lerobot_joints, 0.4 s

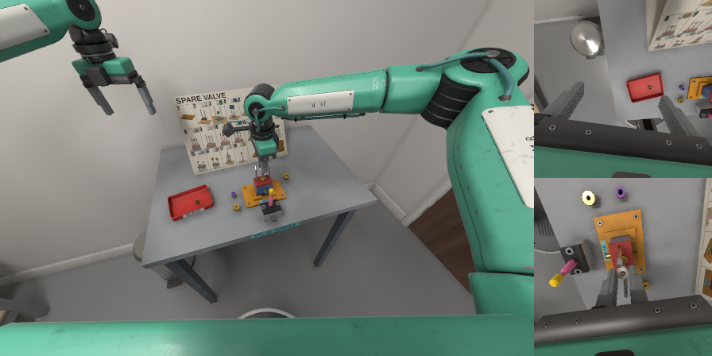R joints 109 16 -106 94 -73 78 -32, 564 7 137, 1 0 -100, 96 29 1, 17. L joints 124 50 -109 83 110 -100 31, 625 378 302, 0 0 -100, 0 -100 0, 110. Torso joints 587. Camera 136 1 529, 69 -1 -72, -1 -100 0
{"right_j1.pos": 108.6, "right_j2.pos": 15.6, "right_j3.pos": -106.0, "right_j4.pos": 94.4, "right_j5.pos": -73.3, "right_j6.pos": 78.2, "right_j7.pos": -32.4, "right_grip.pos": 15, "left_j1.pos": 123.7, "left_j2.pos": 50.3, "left_j3.pos": -109.1, "left_j4.pos": 82.9, "left_j5.pos": 109.8, "left_j6.pos": -100.0, "left_j7.pos": 30.8, "left_grip.pos": 100, "t1.pos": 587.5}

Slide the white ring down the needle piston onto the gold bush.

{"right_j1.pos": 107.8, "right_j2.pos": 15.5, "right_j3.pos": -106.5, "right_j4.pos": 94.5, "right_j5.pos": -74.0, "right_j6.pos": 77.5, "right_j7.pos": -32.2, "right_grip.pos": 12, "left_j1.pos": 123.7, "left_j2.pos": 50.3, "left_j3.pos": -109.1, "left_j4.pos": 82.9, "left_j5.pos": 109.8, "left_j6.pos": -100.0, "left_j7.pos": 30.8, "left_grip.pos": 100, "t1.pos": 587.5}
